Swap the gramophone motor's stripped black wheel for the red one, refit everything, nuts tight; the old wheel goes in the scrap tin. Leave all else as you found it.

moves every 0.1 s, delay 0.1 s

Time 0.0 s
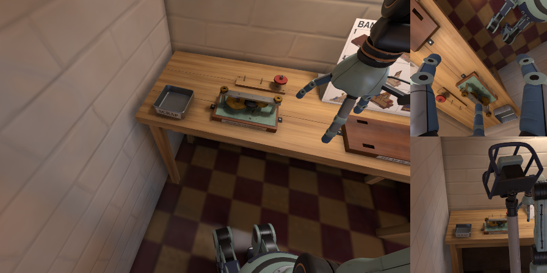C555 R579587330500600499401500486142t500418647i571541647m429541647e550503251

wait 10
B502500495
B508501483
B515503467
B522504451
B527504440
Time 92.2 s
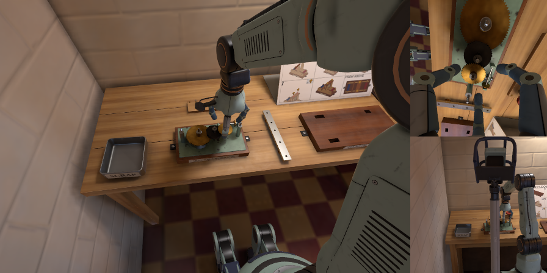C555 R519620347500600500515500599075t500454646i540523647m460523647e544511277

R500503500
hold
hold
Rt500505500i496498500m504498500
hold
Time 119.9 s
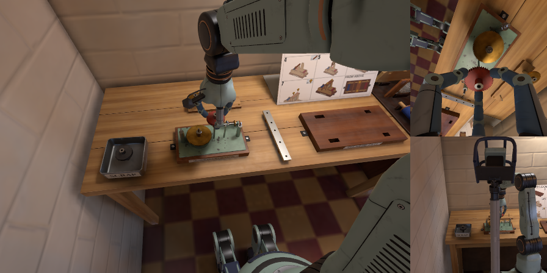C555 R510607342500600500486500599046t500470646i526516646m471517647e545508271

R500506500
R500505500
R500505500
hold
hold
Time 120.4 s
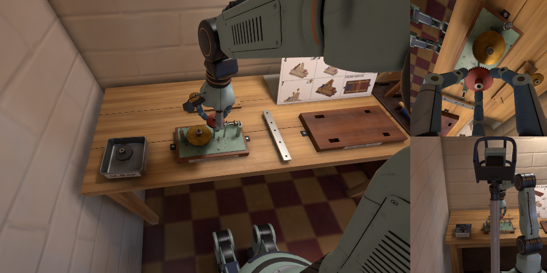C555 R510610342500600500486500599046t500470646i526516646m471517647e544509272

R501501500
R500506500
R500513500
R500521500
R500526500
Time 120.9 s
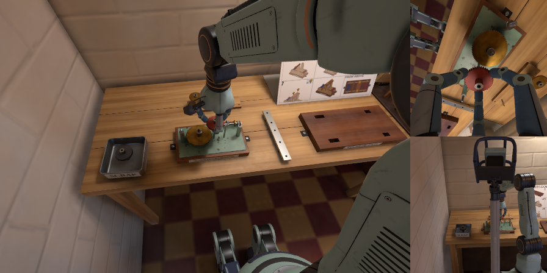C555 R510614342500600500486500599046t500470646i526516646m472517647e544509273

R500525501
R501519501
R501512500
R500506500t500508498i490495497m511493496
R500503500t500503499i496498499m504498499
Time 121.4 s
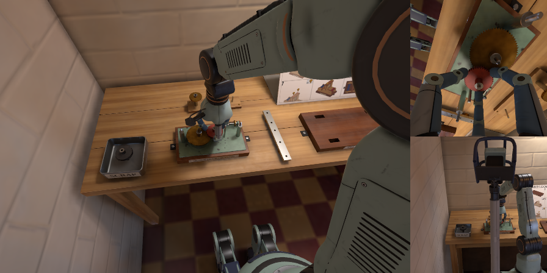C555 R510624342500600500486500599046t500470646i527516646m472517646e542512278

Rt500499500i501501500m499501500
Rt500497500i503502500m497502500
Rt500495500i504503500m496502500
Rt500493500i506504501m494503500
R500501500i507504501m497501500
Ri508504501
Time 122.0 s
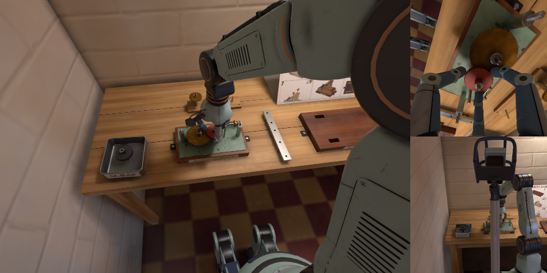C555 R510624342500600500486500599055t500464647i529517646m468519647e542512278

R500498500t500492500i514508501m494503500
R500493500i515509501
R500484500i509505500
R500475500i500500499
R497470506500501500500i496498500
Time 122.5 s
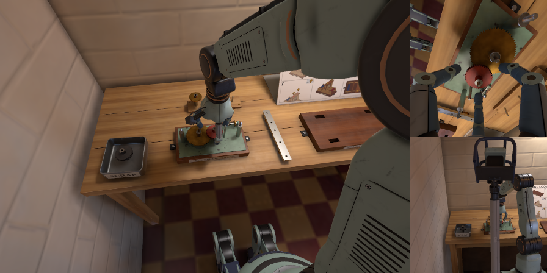C555 R510621342500600500486500599078t500455647i544526647m461522647e542511276

R492471520500504500500i496498500
R488478533500506500500
R486489542500508500500
R484498545500509500500
R483501546500509500500
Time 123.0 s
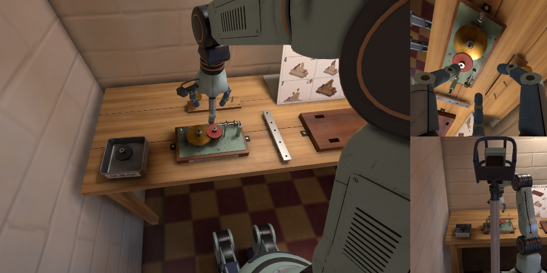C555 R505608358500600500497500600076t500454647i540523646m461523647e538516286

R483502547500509500500
R484503546500509500500
R485506544501508500500
R487511537501505500500
R490516528501503500500
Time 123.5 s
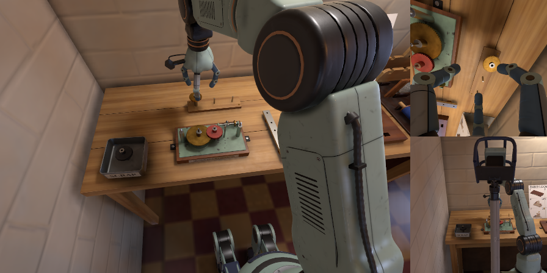C555 R496610382500600499513501599076t500454647i540523646m461523647e529535306

R494520517
R497518507
R499510502
R500504500
hold
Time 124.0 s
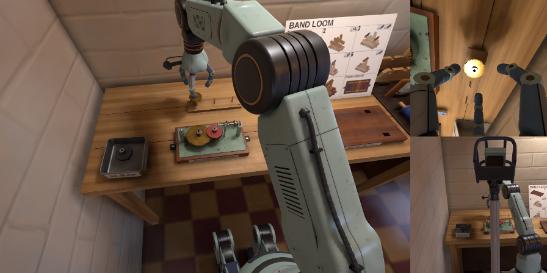C555 R494618389500600500515500599076t500454647i540523646m461523647e527541310

R500500500
hold
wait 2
R500505500
R499510500
R499515500
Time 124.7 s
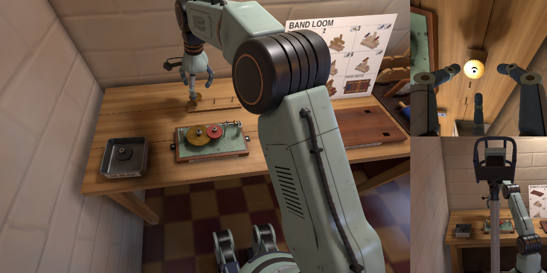C555 R494620389500600500514500599076t500454647i540523646m461523647e527542310

R499517500
R500513501
R500508500
hold
R500501500
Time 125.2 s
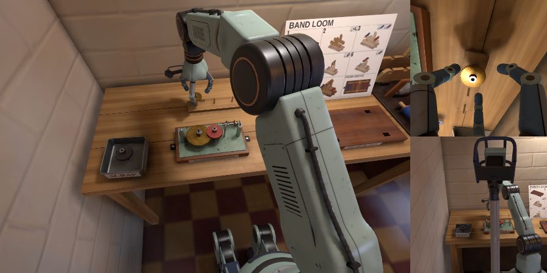C555 R493626389500600500514500599076t500454647i540523646m461523647e526543311

Rt500505500i496497500m504498500
hold
Rt500505500i496497500m504498500
Rt500505500i496498500m504498500
Rt500505500i496498500m504497500
